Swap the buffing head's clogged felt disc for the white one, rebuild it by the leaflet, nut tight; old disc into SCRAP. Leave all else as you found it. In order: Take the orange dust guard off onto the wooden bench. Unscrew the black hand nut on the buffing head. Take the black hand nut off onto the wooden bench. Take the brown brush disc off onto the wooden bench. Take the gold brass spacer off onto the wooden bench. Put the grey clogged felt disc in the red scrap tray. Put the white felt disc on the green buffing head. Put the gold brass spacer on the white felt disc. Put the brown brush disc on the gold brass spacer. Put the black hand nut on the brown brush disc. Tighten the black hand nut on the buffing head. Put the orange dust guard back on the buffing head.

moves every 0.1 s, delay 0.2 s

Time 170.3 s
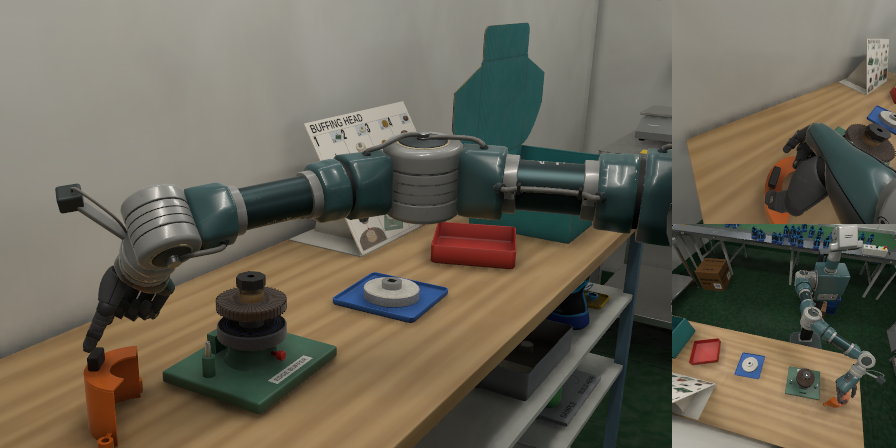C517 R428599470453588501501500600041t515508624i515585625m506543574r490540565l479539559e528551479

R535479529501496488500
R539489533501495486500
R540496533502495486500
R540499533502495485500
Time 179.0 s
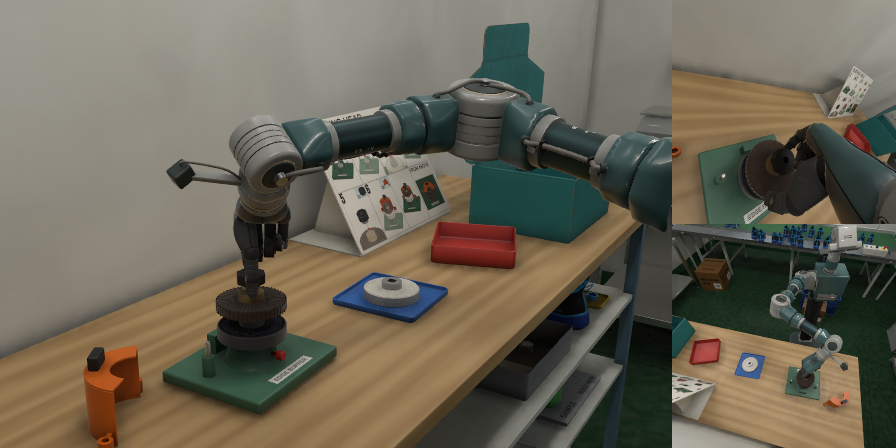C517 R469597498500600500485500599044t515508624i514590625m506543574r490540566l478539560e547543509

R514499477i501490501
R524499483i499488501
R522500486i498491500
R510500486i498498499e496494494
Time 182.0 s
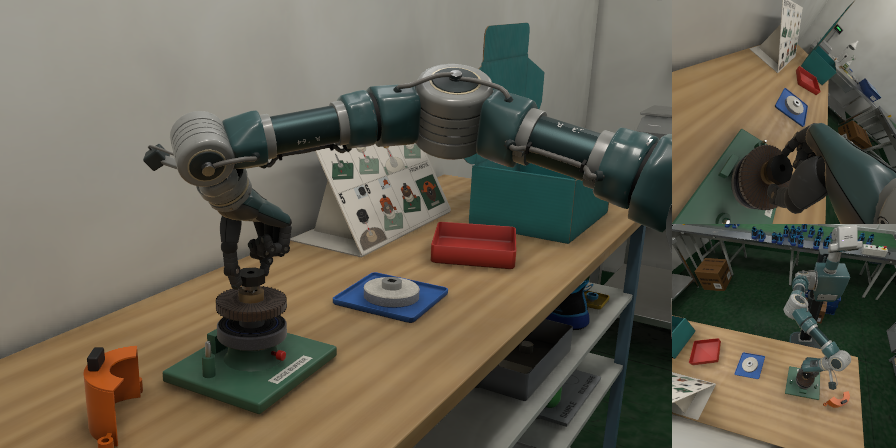C517 R470597503500600500556500583028t515517624i515576625m506544574r490540566l479539559e538537495

Rt500504500i500495500
Ri500495500
Rt500500501i499500500
Rt501505500i501493499m500500499r500500499l500500499
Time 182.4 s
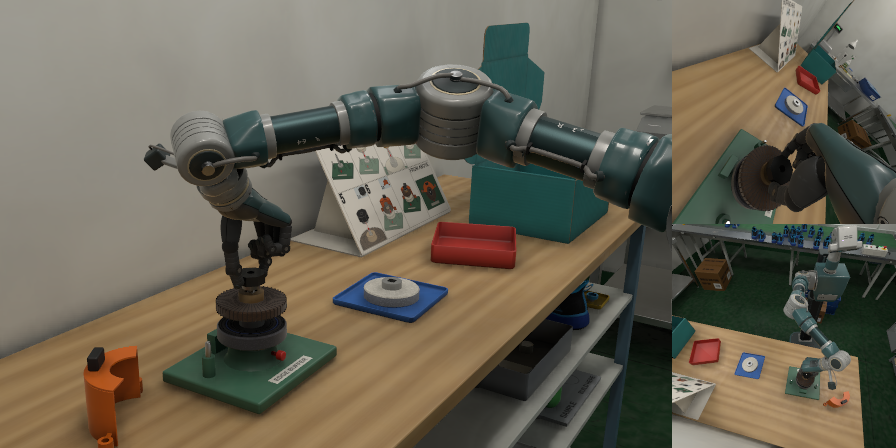C517 R470597504500600500557500582022t515520624i515572626m506544574r490540566l479539560e538538495

Rt501512498i502487497m500500497r500500497l500500498
Rt501517496i502483495m500500497l501500497
Rm500500497r500500497
Rt501518496i502482496m500500497r500500497l501500497
Rm500500497r500500497
Rm500500497r500500497l500500498
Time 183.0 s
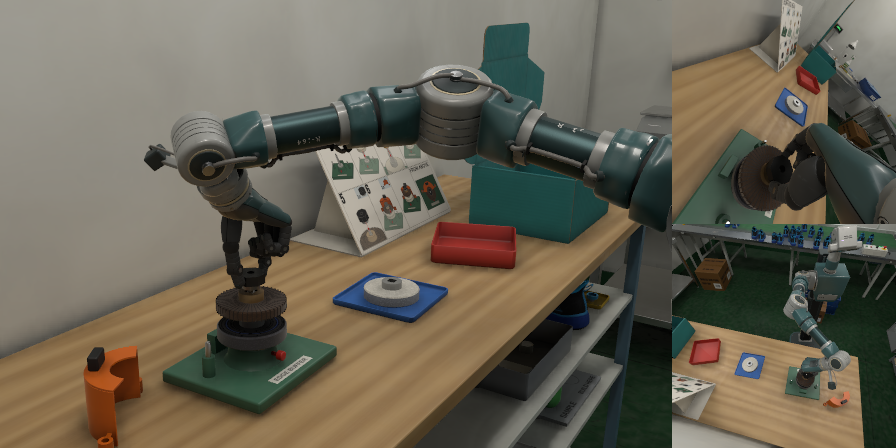C517 R470597504501600500557500582020t515522624i515570625m506544570r490540563l480539557e538538495

Rm500500497r500500497l500500498
hold
Rm500500497r500501498l500501498
hold
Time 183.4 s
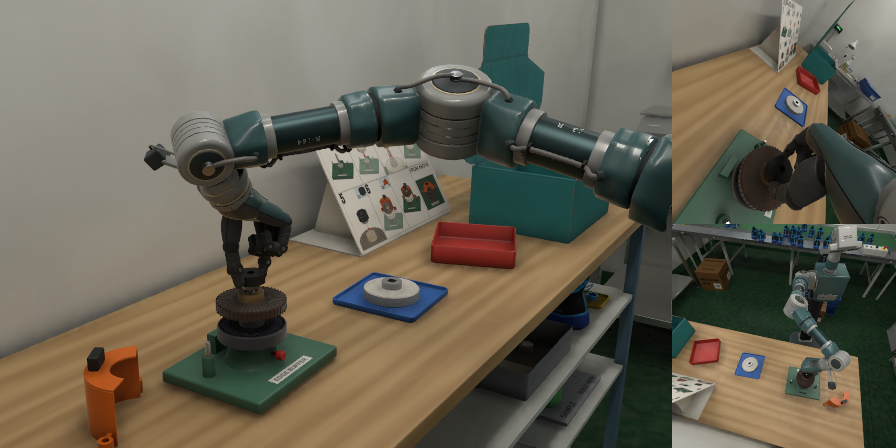C517 R470597504501600500557500582020t515521624i515570626m507544566r491540559l479539554e538538495

R500500497
Rm500501498r499501499l500501499
hold
hold
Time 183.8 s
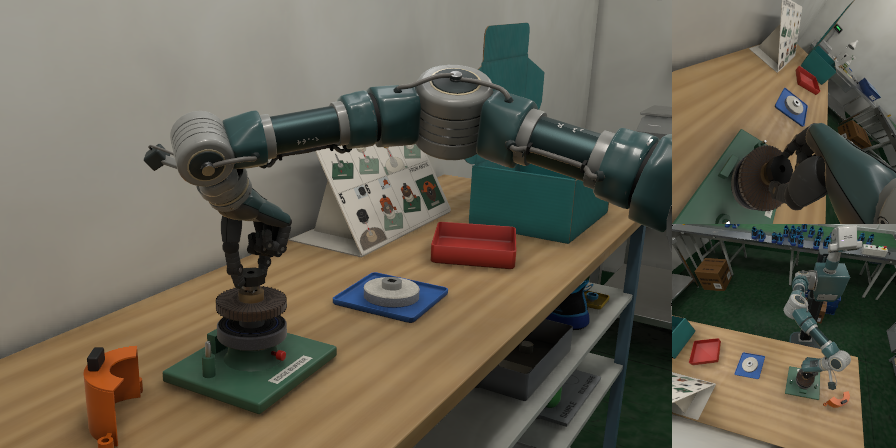C517 R470597503501600500557500582020t515522624i515570626m507544563r490541557l479540552e537538495

R501499498500480500500r500501499l500501499
R501499498500460501500
R502499498500450501500
R501499497500449501500
R501499497500450501500
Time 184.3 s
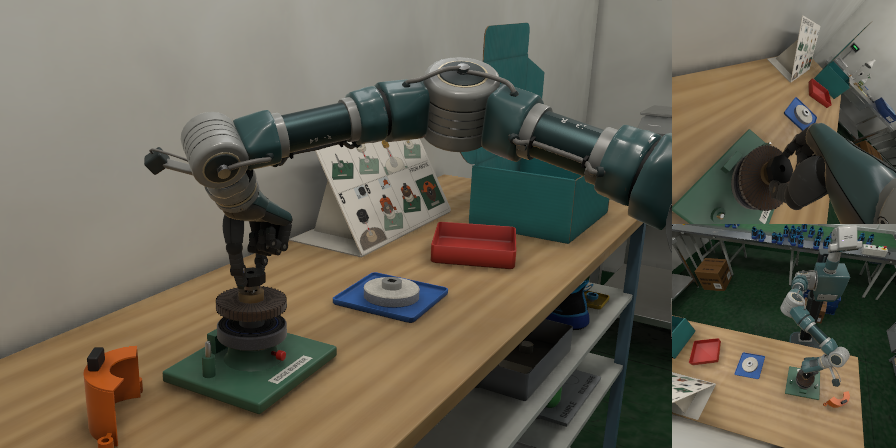C517 R470597504500600500524500597020t516522624i515570626m507545562r490542556l478542551e545533503

R501499497500450501500e534495531
R501499497500450500500t499516496i503481495r500501499
R501498497500449500500
R501498497499449501500
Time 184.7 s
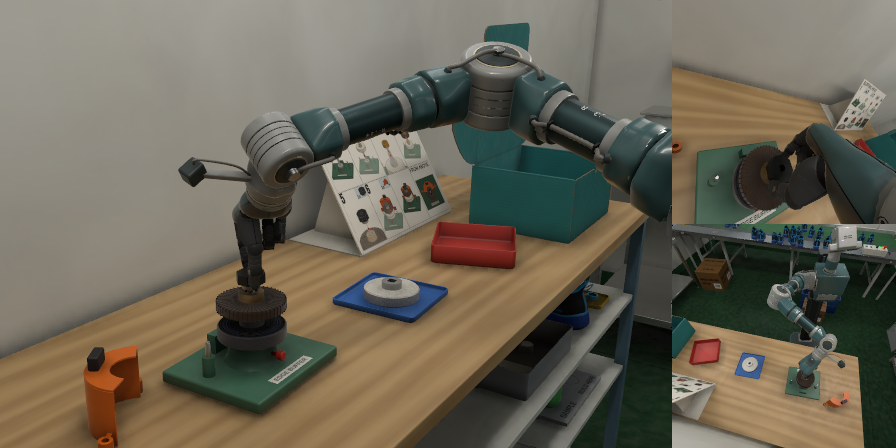C517 R470597504500600501455499589020t516523624i514571626m507545562r490542556l478542551e559531515

R502498497499450501500
R502498497499453501500
R501498498500456501500e518513513
R501496498499468502500
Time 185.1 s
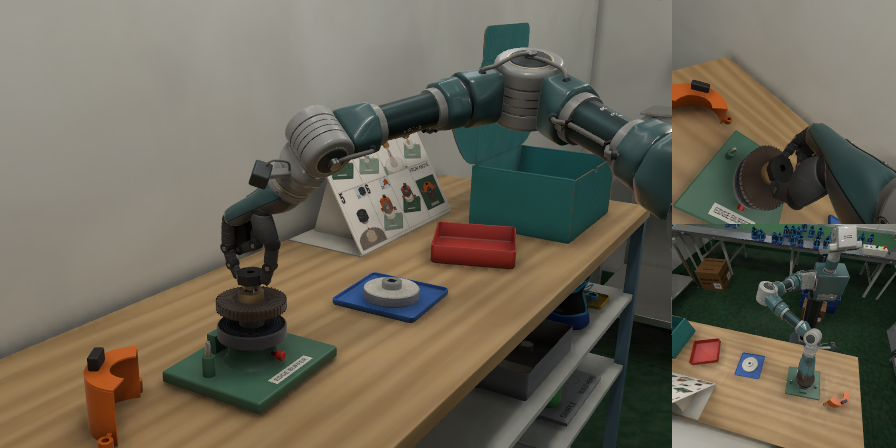C517 R470597503501600501407501538020t514523624i515571626m507545562r490543556l478542550e571535525

R501493499499485501500
R501493499
R500497499500500500500
hold
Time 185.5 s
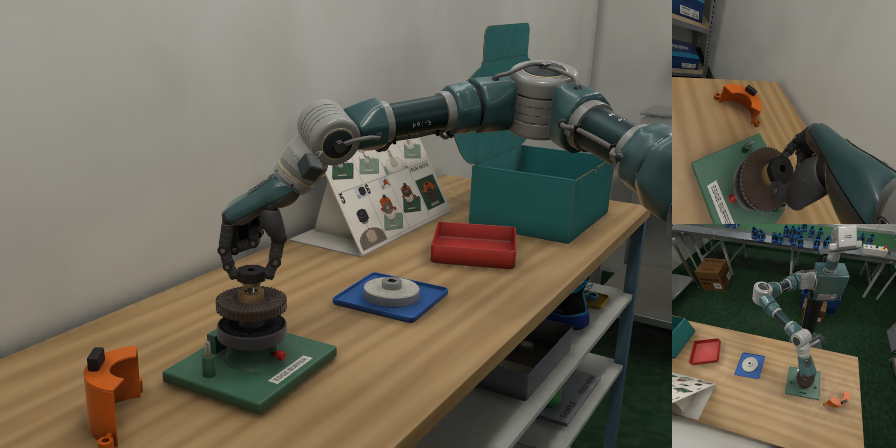C517 R470596503500600500400500502020t513522624i515571626m507545562r490543556l478542550e574538527

hold
R501498499
R502492501500501500500
R503487504500503500500
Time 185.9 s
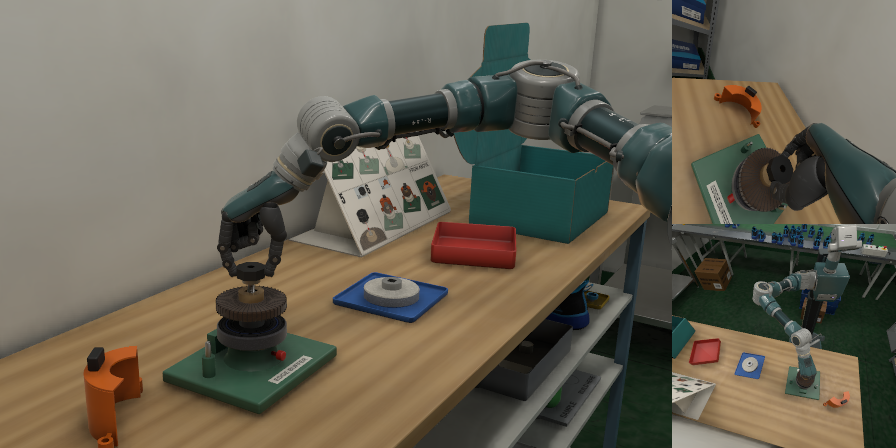C517 R470595503500600500400500502020t513522624i515570626m507545562r490543556l478542550e574537527

R505488514500510500500t503517496
R507494523500516500500
R508498529500519500500
R509500531500520500500
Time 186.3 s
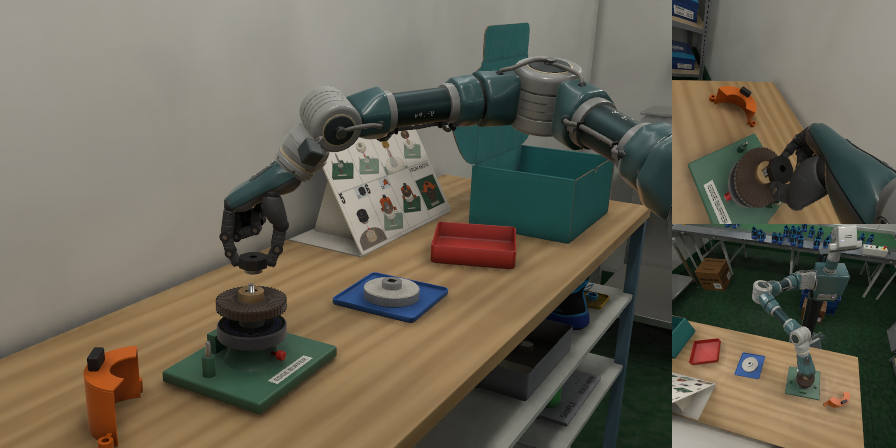C517 R471591506500600500400500508020t514522624i515570626m507545562r490543556l478542550e576536527

R509499531500520500500
R509500530500520500500e506496501
R509501530500520500500
R508502530500520500500
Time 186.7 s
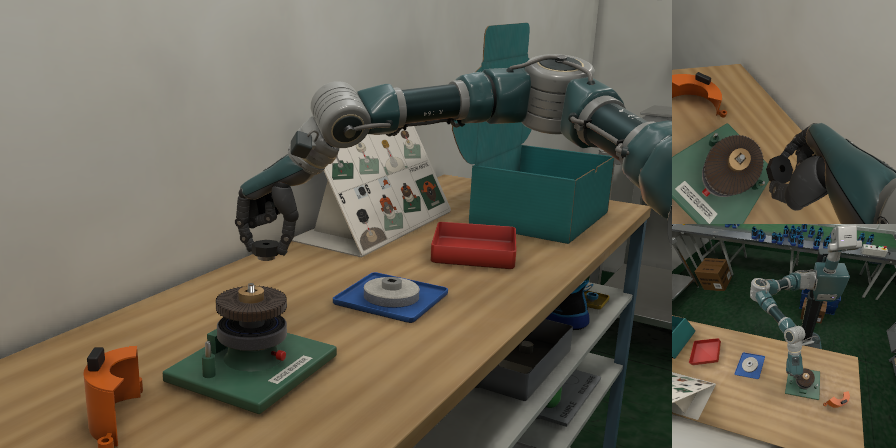C517 R475591521500600500408500539020t515522624i515570626m507545562r490543556l478542550e581535528

R509507530500520499500
R509514530501519499500
R508526528501518500500
R507536525500516500500
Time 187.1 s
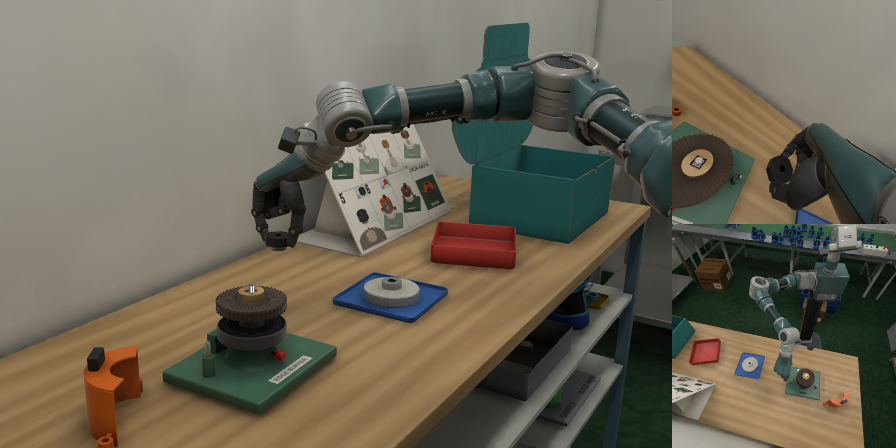C517 R479593534500600500423500563020t515522624i515570626m507545562r490543556l478542550e582535529

R505546517500511500500
R503550508500506500500
R501548501e489517499
R501541499501501500500
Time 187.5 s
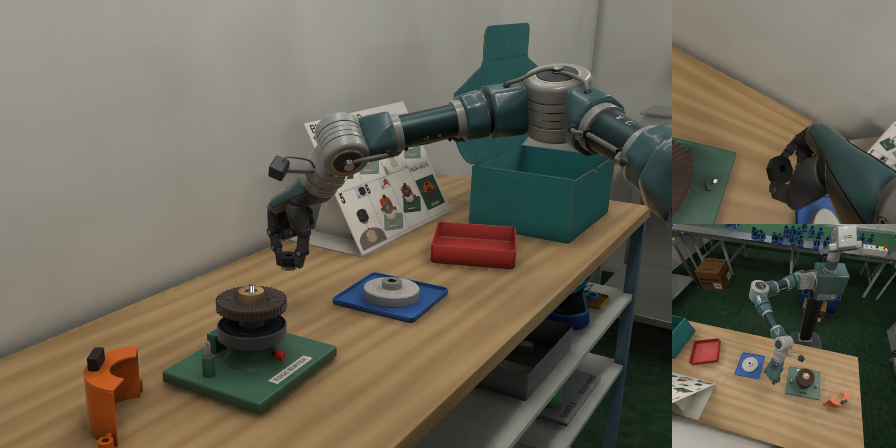C517 R482607543500600500436500577020t515522624i515570626m507545562r490543556l478542550e581540530

R501531499
R501523499
R501515499
R501511498t501513497i502485496
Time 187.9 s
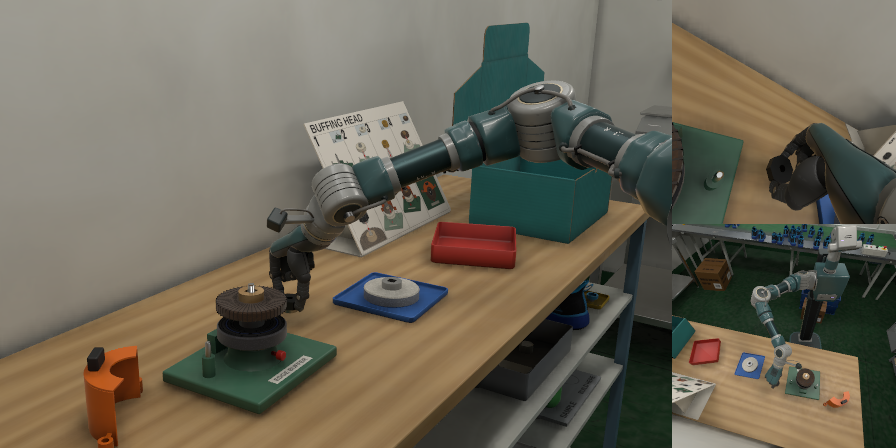C517 R482626544500600500437500578020t515522624i515570626m507545562r490543556l478542550e577547529

R500505498t500504499i500495499
Rt500499500i500501500
Ri500502500
R501499499t500499500i500502500
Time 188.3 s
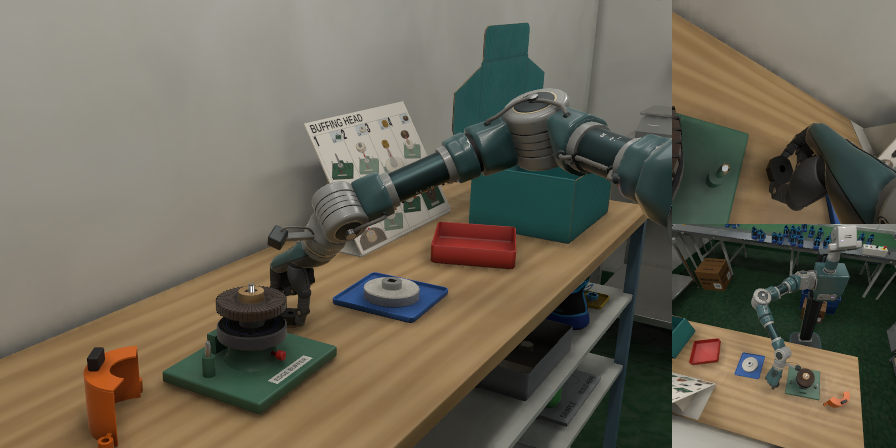C517 R482630543500600500437500578021t515521624i515570626m507545562r490543556l478542550e576549529

Rt500498500i500502500
Rt500497500i500503500
Rm500500501r500499501l500500501
Ri500502500m500499506r500498504l500499503
R501497499t500495500i500505500m500500507l501497504
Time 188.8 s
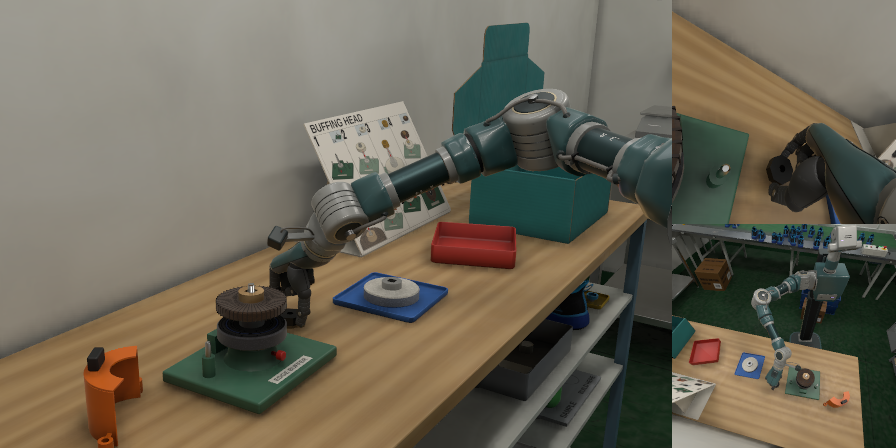C517 R482630543500600500437500578026t514518624i515574626m507545562r490543556l478542550e576549529

R501496499m500500506r500499507l500499504
Rt501497500m500500506r500499505l500499503
Rr500499504
Rr500500502l501500502
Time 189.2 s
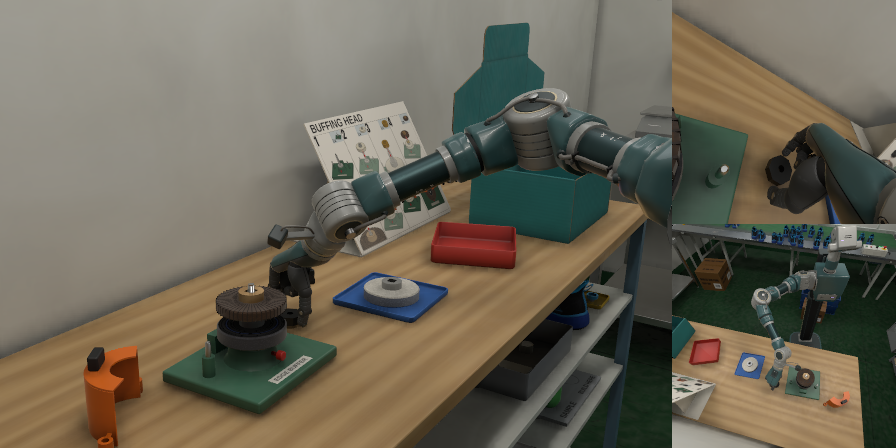C517 R482629544500600500437500578033t514514624i515579626m507544569r490541561l478539555e576549529

Rm500500501r500500502
R500498498t500503500i500497500l501500503
R500492498t500505500i501495499
R501484499t500502500i501498500
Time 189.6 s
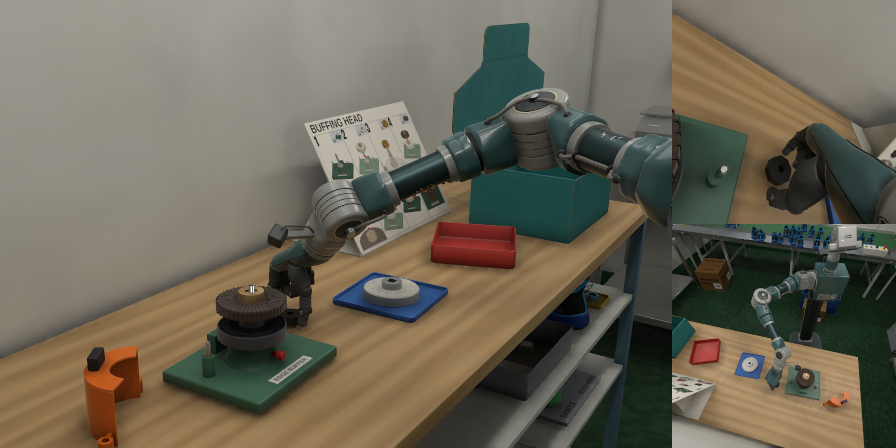C517 R482629544500600500437500578034t515513624i515580626m507544574r490540565l479539557e576549529

R501475499
R501467498i500501500
R501459497
R500453496499501501500
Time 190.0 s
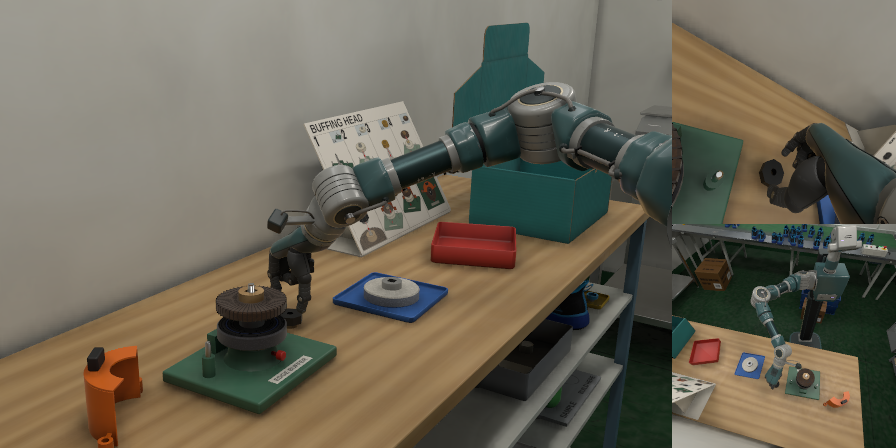C517 R482622543500600500437499578029t515516624i516577626m507544574r490540566l479539559e577546529

R499451488498504504500e507481499
R497455479496507507500
R496465472495510510500
R495477468494512512500
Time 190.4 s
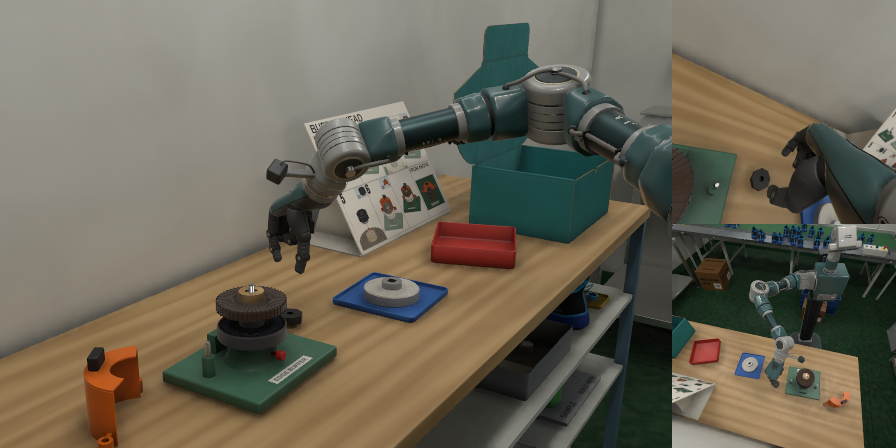C517 R481603541495600499441498580030t515516624i515577625m507544574r490540566l479539559e581540530

R494487467494512513500
R494493466494512513500
R494497466494512512500
R494499466494512512500
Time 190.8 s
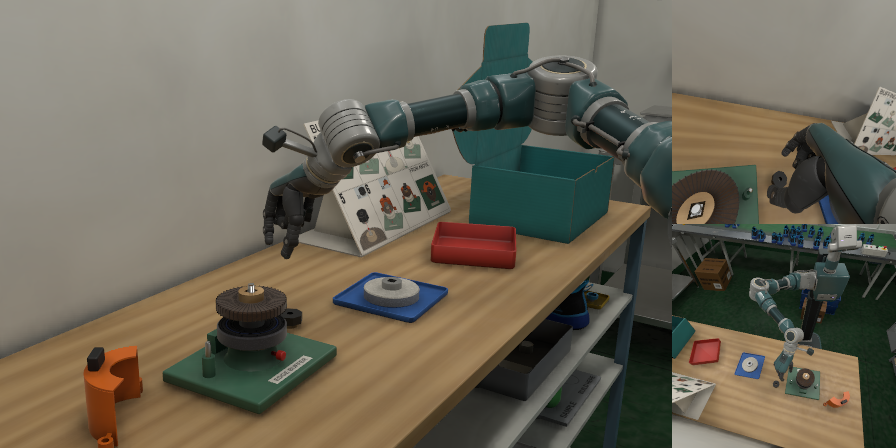C517 R478594528477597493455496589030t515516624i515577625m507544574r490540566l479539559e582536529

R494500466493512513500
R495501466493512513500e487502495
R495501467494512512500
R495502470495511511500
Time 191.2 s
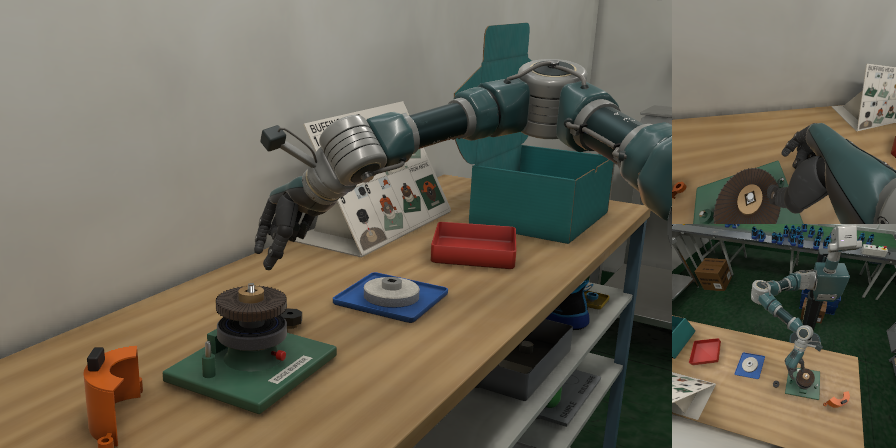C517 R474594514458590491472497596030t515516624i515577625m507544574r490540566l479539559e578537528

R497506479496507507500
R499510490498503504500
R501507497
hold
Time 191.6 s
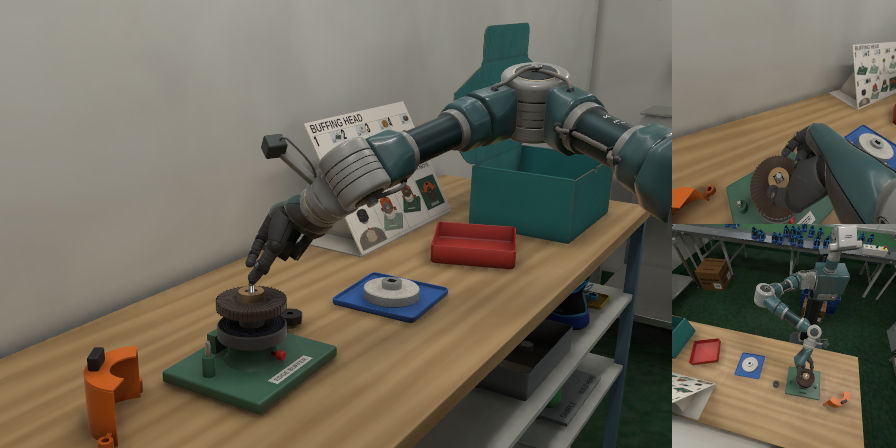C517 R471596504445583492485500599030t515516624i515577625m507544574r490540566l479539559e571539525

hold
hold
R500505499
R499512498500500499500
R499515498
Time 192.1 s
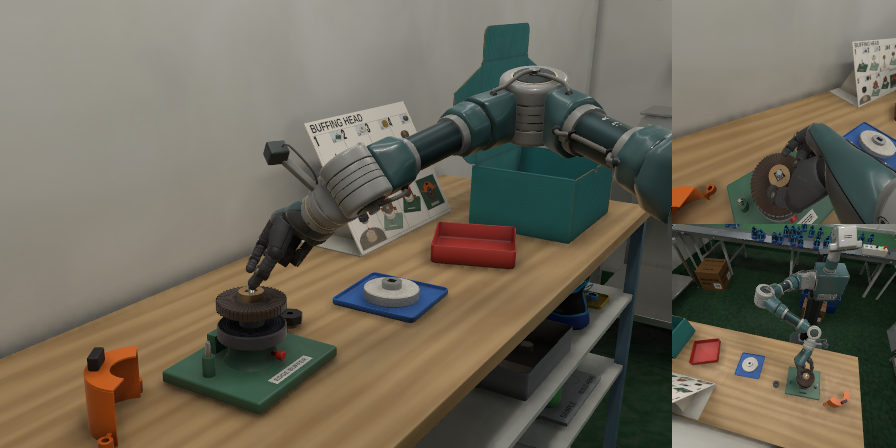C517 R471597504444583492485500599030t515516624i515577625m507544574r490540566l479539559e571540526

R500513498
R501508498
hold
hold
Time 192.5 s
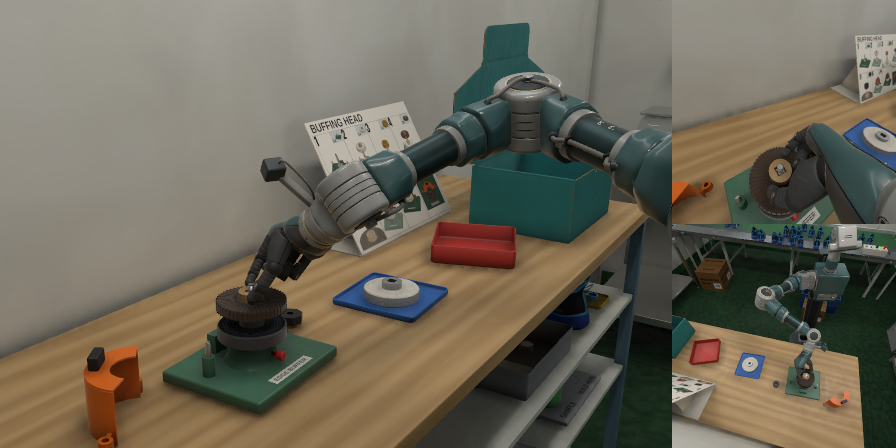C517 R471603504445583491485500599030t515516624i515577625m507544574r490540566l479539559e570542525

Rt500503500i500498500
Rt500505500i500495500
Rt500505500
Rt500504500i500496500
Rt500504500i500496500
Rt500504500i500496500
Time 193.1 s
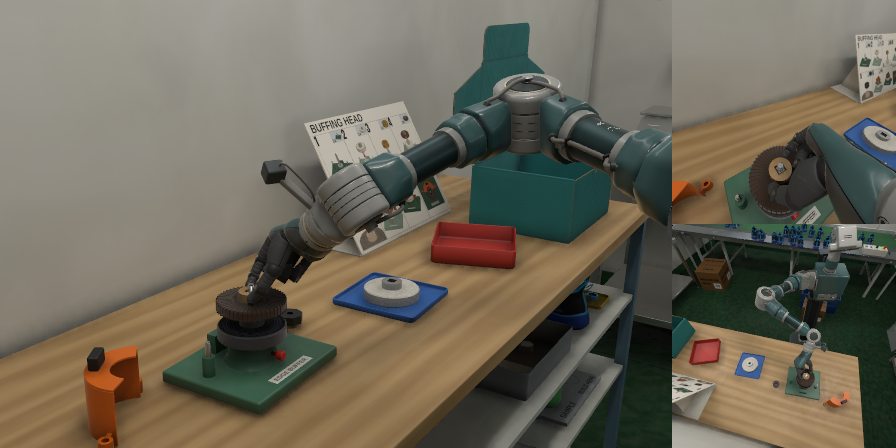C517 R471603504445583491485500599024t515520624i515573625m507544574r490540566l479539559e569542525

Rt500504500i499500500
Rt500503499i500496499
Rt500509498i501489498m500500498r500500498l500500498
Rt501515496i502483496m500500497r500500497
Rt501516496i502483496m500500497r500500497l501500497
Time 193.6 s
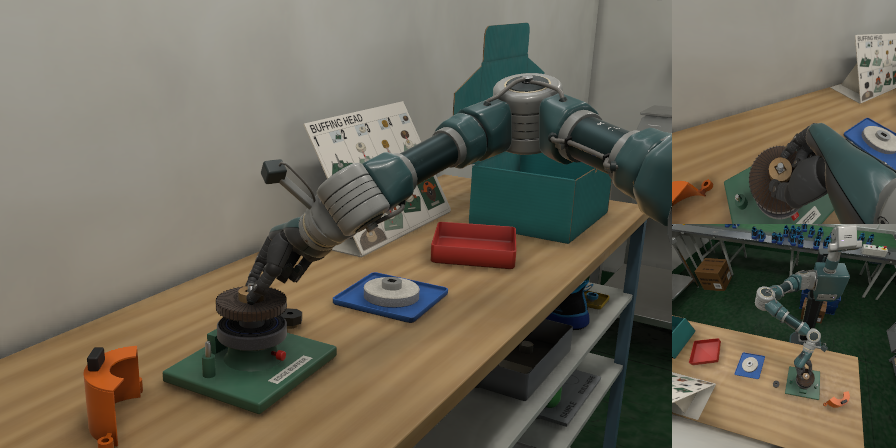C517 R471603504445583491485500599019t515523624i515571625m507544574r490540566l479539559e569542525

Rt501517496i502483496m500500497r500500497
Rm500500497r500500497l501500498
Rm500500497r500500497l500500498
Rm500500497r500500497l500500498
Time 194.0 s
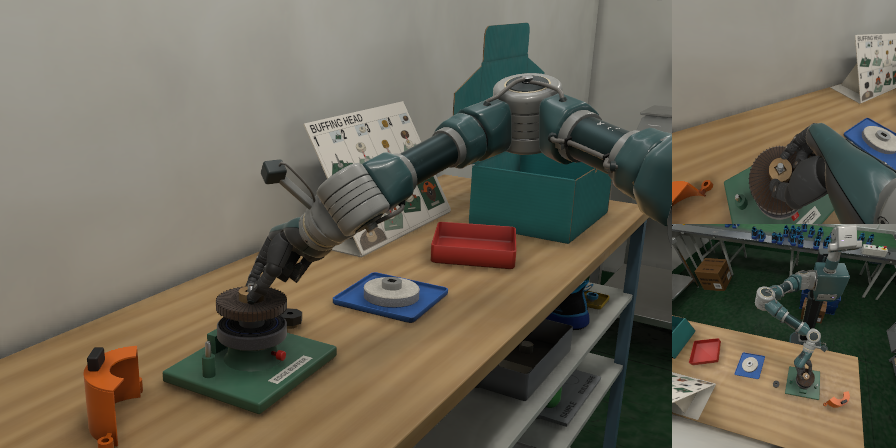C517 R471603504445583491485500599018t515524624i515569625m507544570r490540562l480539556e569542525

hold
R501493498m500500497r500501497l500501498
R501485498
R501475499
R503471501m500501498r499501499l500501499
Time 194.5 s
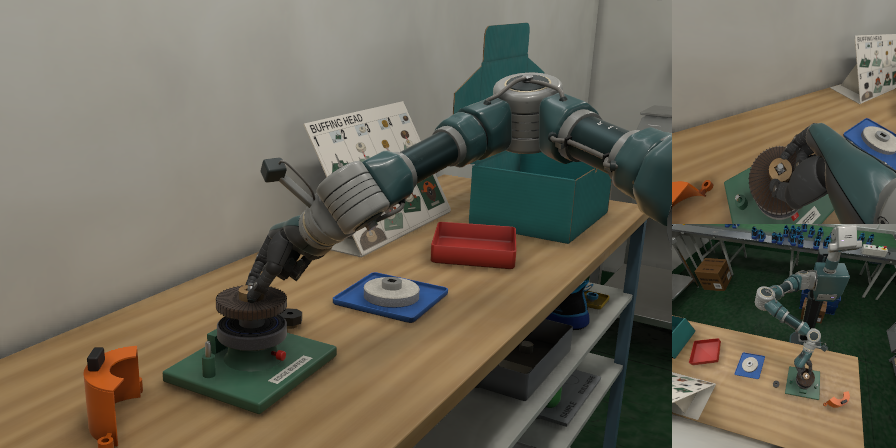C517 R471601504445583491485500599018t515524624i515569625m507544565r491540558l479540553e570542525

R511475509e516489505
R520484519e527494511
R530492529r500502499l500501499e539501516
R536497534e547507518
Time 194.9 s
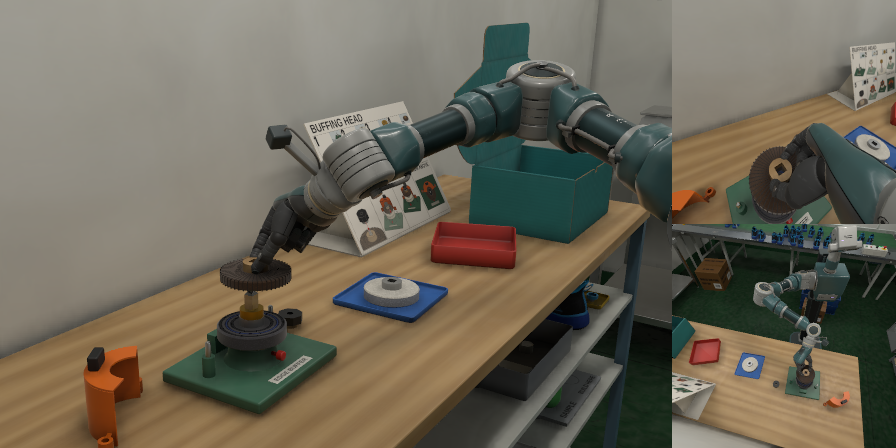C517 R475591507445583491485500599018t515524624i515569625m507545563r490541557l478541552e577537527

R538500536e550511516
R537502536e550514513
R536509535e550515510
R535517534
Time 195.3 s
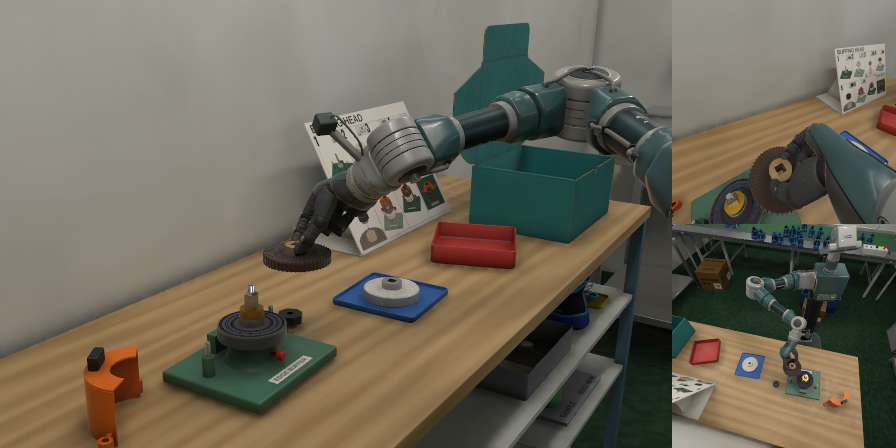C517 R488590521445583491485500599018t515524624i515569625m507545563r490543556l478542551e592540532

R529529528
R523540521
R514546512
R507547506500501501500
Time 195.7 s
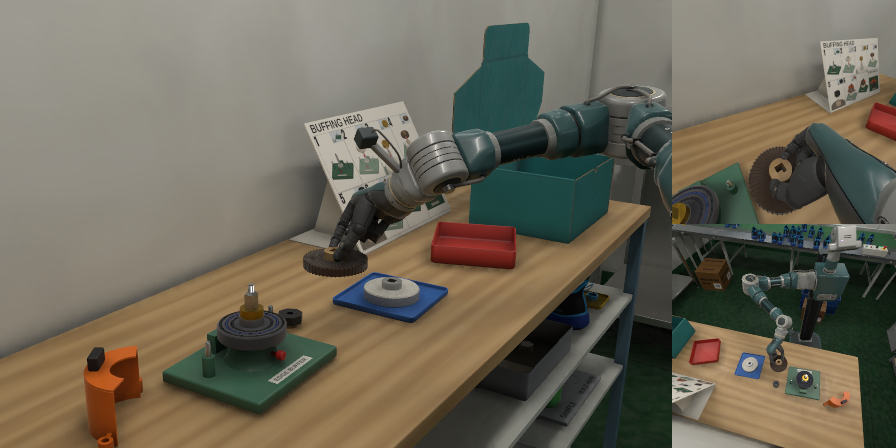C517 R503602535446583491484500599018t515524624i515569625m507545563r490543556l478542551e612549535

R503543502
R501537500
R501528499e491504500
R501520498
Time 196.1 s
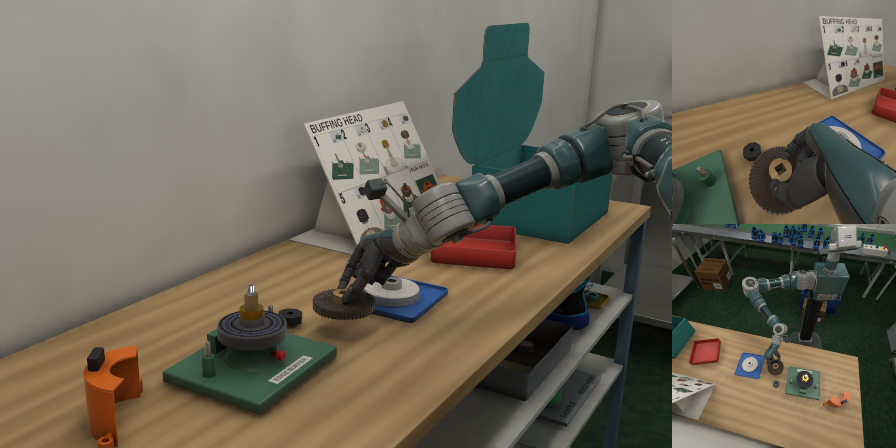C517 R505619537445583491485500599018t515524624i515569625m507545563r490543556l478542551e612553535

R501513499
R501510499t501513497i502487497
R500505499t501504499i501496499
Rt500499500i500501500
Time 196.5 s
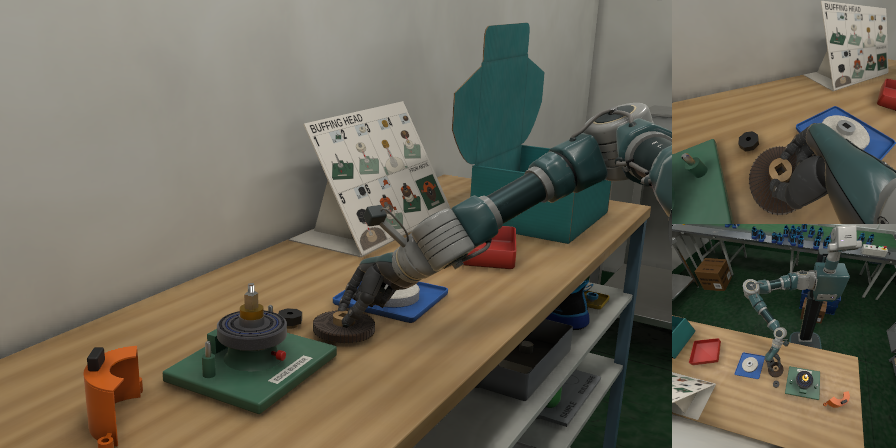C517 R505627537445583492485500599018t515524624i515569625m507545563r490543556l478542551e609554535

Rt500499500i500501500
Rt500498500i500502500
Rt500498500i500502500
Rt500498500
Rt500499500i500501500m500499503r500499502l500499501
Rt500498500i500502500m500499507r500497503l501497503
R501497499t500494500i500506500m500498507r500498506l500499504
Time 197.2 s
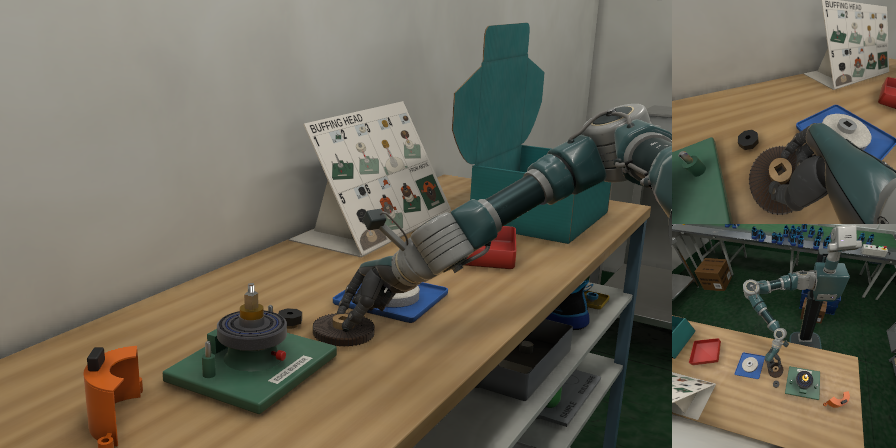C517 R505628537445583492485500599023t515521624i515573626m507545563r490543556l478542551e608555535

R501496499m499500506r500499504l500499503
Rm499500505l500501504
R500498498r500500502
Rm500500502l500500502
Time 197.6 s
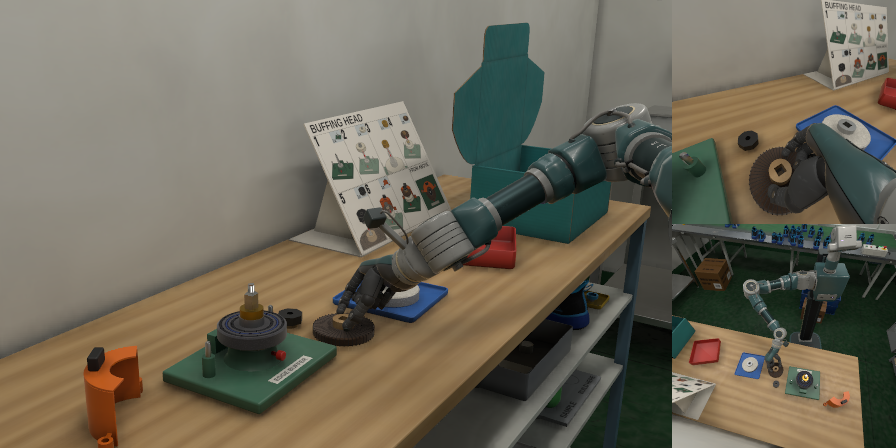C517 R505627537445583492485500599031t515515624i515578626m506543571r490540561l478540555e609555535

Rr500500502l500500501
R501498499t500501500i500499500r500500503l501499502
R501492499t501506500i501495500r500500502l501499501
R501484499t500502500i500498500r500500502l501499501
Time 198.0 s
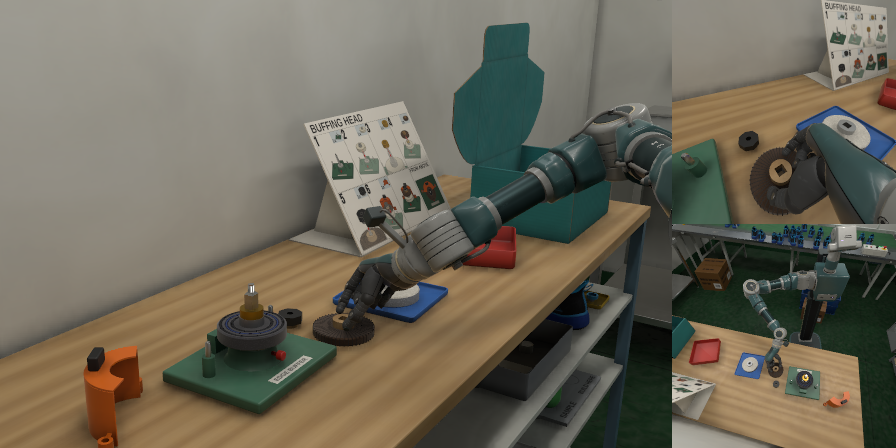C517 R505627536445583492485500599032t515515624i515579626m506543574r490540564l478540558e609555535

R501474498
R500466498
R497458495t500499500i500501500
R493452492e501485499
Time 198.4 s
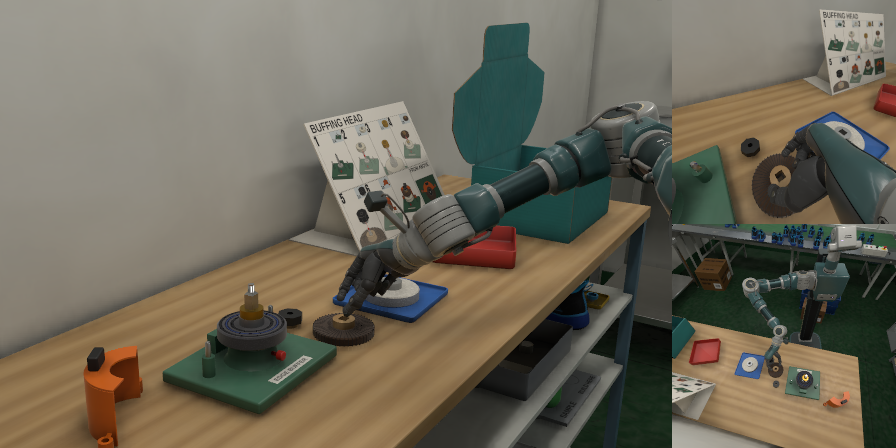C517 R505617536445583492485500599028t515517624i515577626m506543574r490540566l479539559e612553535

R485453483e488483499
R477458475e475482498
R470471467e462481496
R465481463e454482493
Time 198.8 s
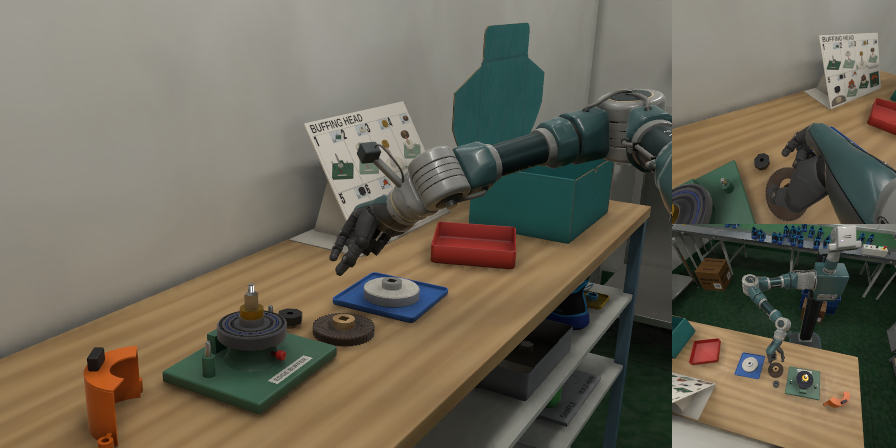C517 R499599531445583492485500599029t515516624i515577626m506543574r490540566l479539559e607546535

R462490460
R462497459500500499500
R464501460
R467504464
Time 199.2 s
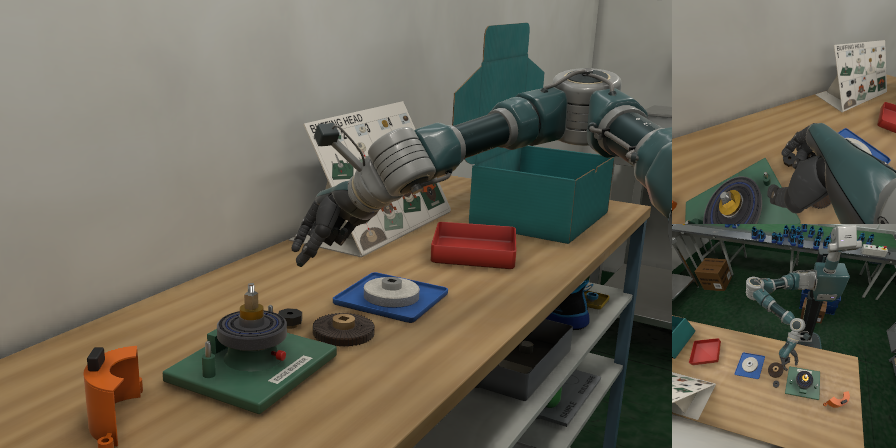C517 R485594518445583492485500599029t515516624i515577626m506543574r490540566l479539559e592541533

R475512473
R485520482
R494520491
R498515497
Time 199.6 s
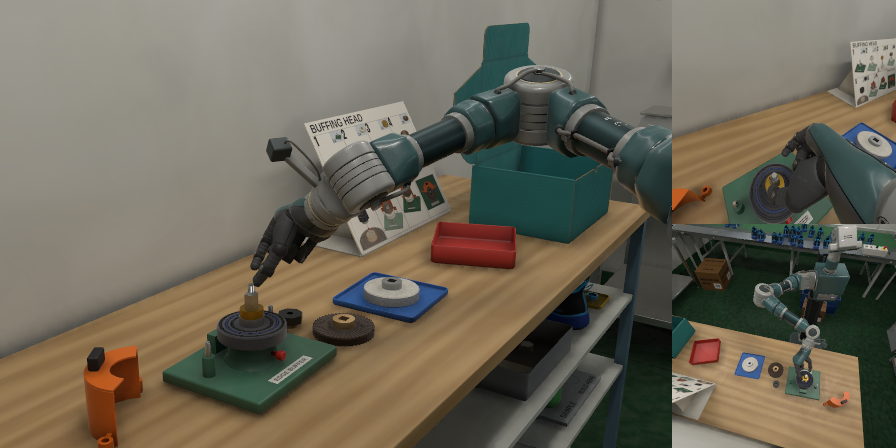C517 R472597505445583492485500599029t515516624i515577626m506543574r490540566l479539559e573540526

R500508498
R501503498
hold
hold
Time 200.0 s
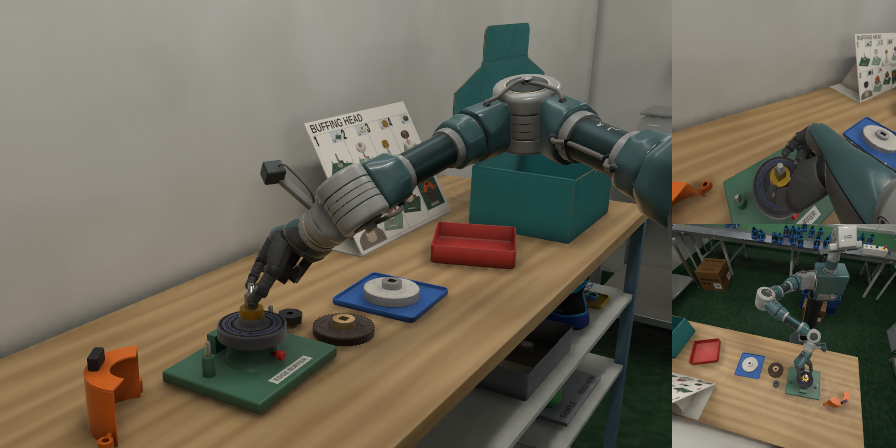C517 R471603504445583492485500599029t515516624i515577626m506543574r490540566l479539559e569543525

R500506499
R500512499
R501515499e498505500
R501513499501499501500e499503500
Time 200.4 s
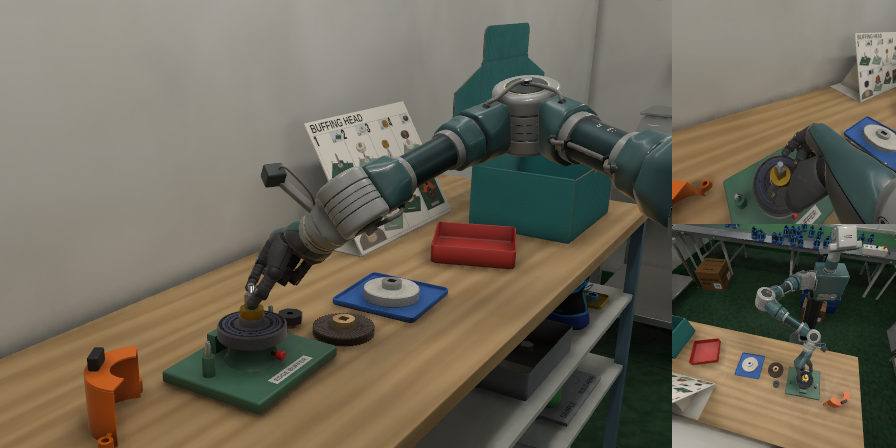C517 R471606504445583491485500599029t515516624i515577626m506543574r490540566l479539559e569544525

R501507499
R501502499500500500500
R501499499
Rt500503500i500497500
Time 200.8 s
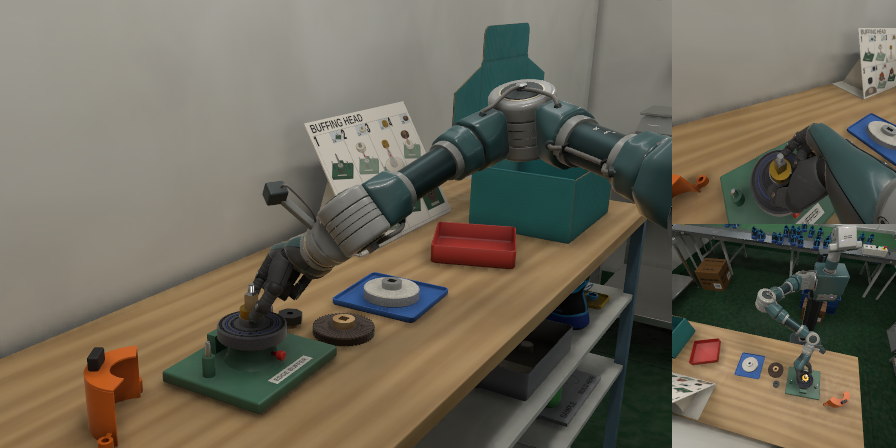C517 R471609504445583492484499599029t515516624i515577626m506543574r490540566l479539559e568545525

Rt500505500i500495500
Ri500495500
Rt500504500i500495500
Rt500504500i499495500
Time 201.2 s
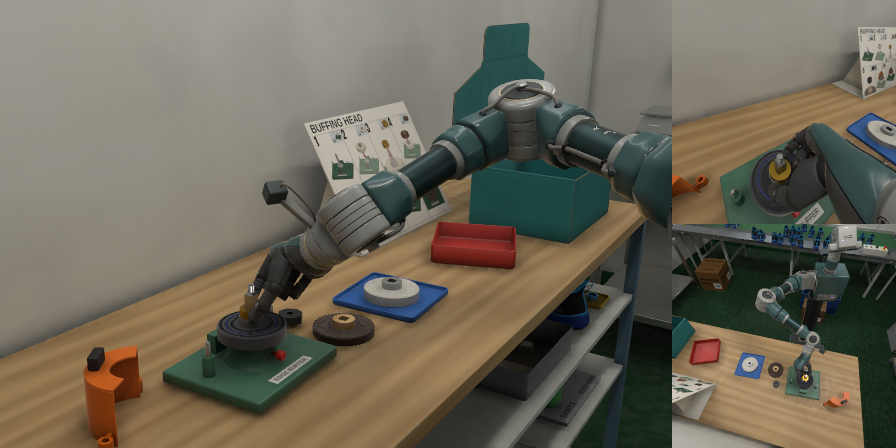C517 R471609504445583491484500599024t515520624i515574626m506543574r490540566l479539559e568545525

Ri499495500
Rt500504500i500494500
Rt501502500i501495499
Rt501509498i502490497m500500498r500500498l500500499
Rt501515496i502484495m500500497r500500497l500500497
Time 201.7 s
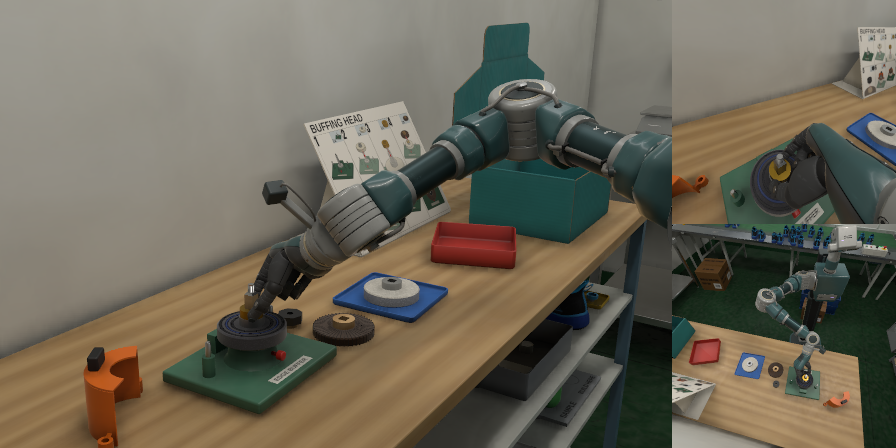C517 R471609504445583492485500599018t515523625i515569626m506543574r490540566l479539559e568545525

Rt501517495i502483495m500500497r500500497
Rt501517495i502483495m500500497r500500497l501500497
Rt501517496m500500497r500500497
Rm500500497r500500497l501501498
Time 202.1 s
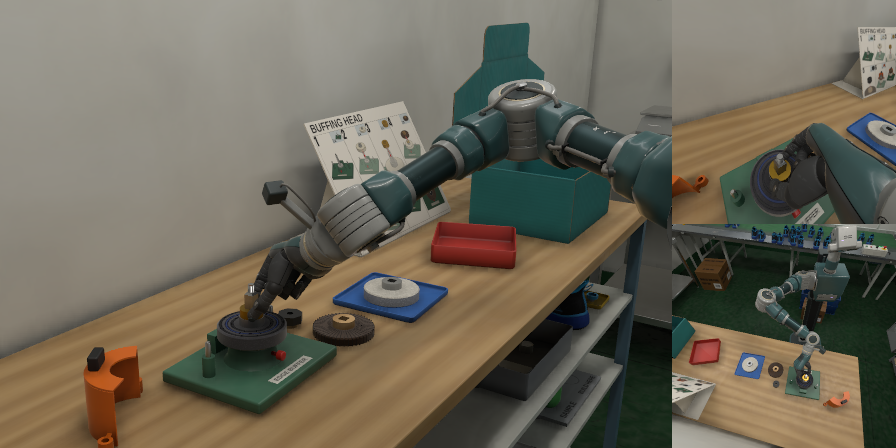C517 R471609504445583491485500599016t515525624i515568625m506543571r490540563l479539557e568545525

Rm500500497r500500497l500500498
R501498498
R501492499m500500497r500501497l500500498
R501484499
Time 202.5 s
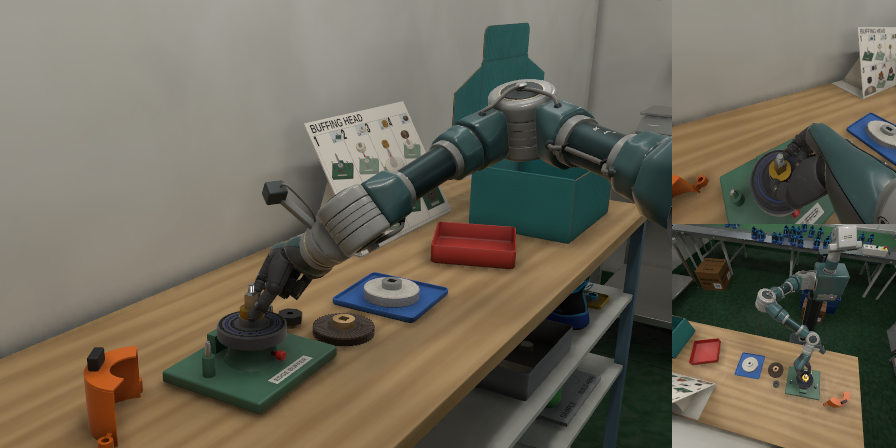C517 R471609504445583492485500599016t515525624i515568625m506543567r490540559l479540554e568545525

R501475498
R501470499m500501498r499501499l500501499
R501470505
R501474515
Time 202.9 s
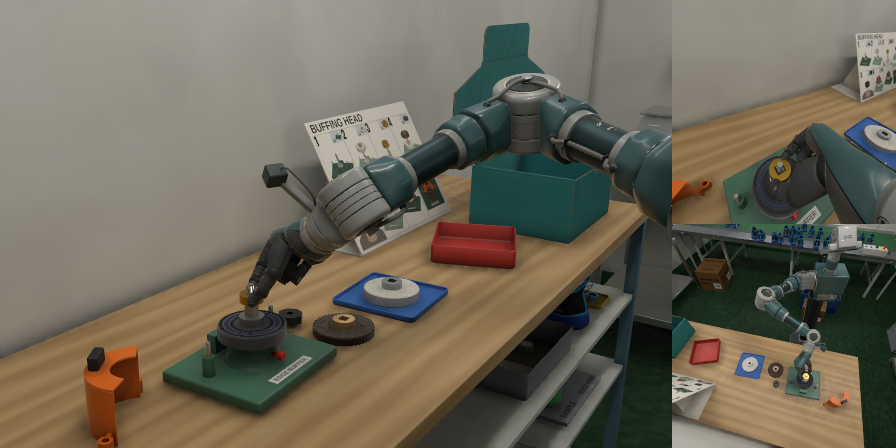C517 R471602504445583491485500599016t515525624i515568625m506543564r491541557l479540552e569542525

R501484530m500501499r500502499l500501499
R502493542
R502498550
R502499552e521504509
